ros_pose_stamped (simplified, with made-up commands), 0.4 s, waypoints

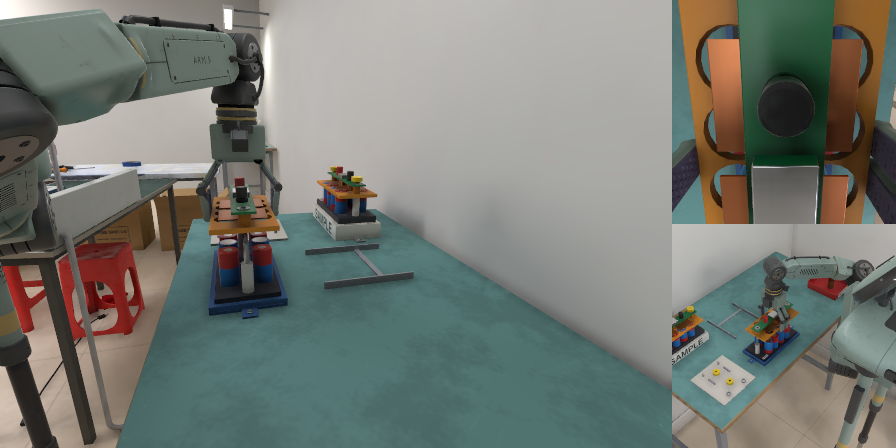R 564 -3 127, 0 0 -100, -100 0 0, 99. Camera 550 -599 284, 29 91 -29, 96 -29 2
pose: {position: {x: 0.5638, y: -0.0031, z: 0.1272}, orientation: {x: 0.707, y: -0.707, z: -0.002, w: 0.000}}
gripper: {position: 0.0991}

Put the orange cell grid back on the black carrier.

pose: {position: {x: 0.5640, y: -0.0031, z: 0.1190}, orientation: {x: 0.707, y: -0.707, z: -0.001, w: 0.000}}
gripper: {position: 0.0934}
